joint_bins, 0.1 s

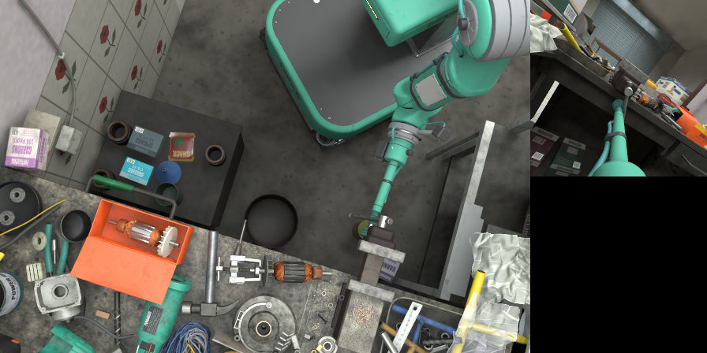R joints -71 41 56 90 70 -118 -2, 397 501 -20, 76 65 0, 46 -53 71, 40. Torso joints 524. Camera 578 416 1007, -6 -11 -99, -88 47 0

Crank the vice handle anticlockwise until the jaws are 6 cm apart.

136 115 127 141 120 129 126 255 128
